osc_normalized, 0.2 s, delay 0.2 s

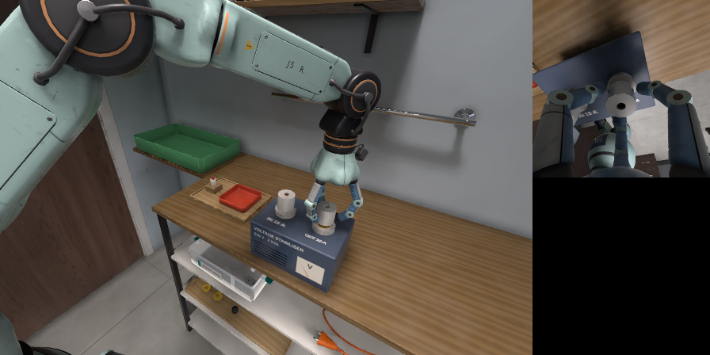R 369 -442 164, 0 1 -100, -91 -41 0, 51, tips 0 -34 146, 29 17 146, -29 17 146. Base. Camera -73 -426 486, 83 23 -50, 28 -96 2

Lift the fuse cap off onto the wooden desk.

[0.000, 0.000, 0.000, 0.006, 0.013, -0.638, 0.38, 0.000, 0.032, 0.000, -0.032, -0.013, 0.000, 0.035, -0.017, 0.000, 0.000, 0.000, 0.000]
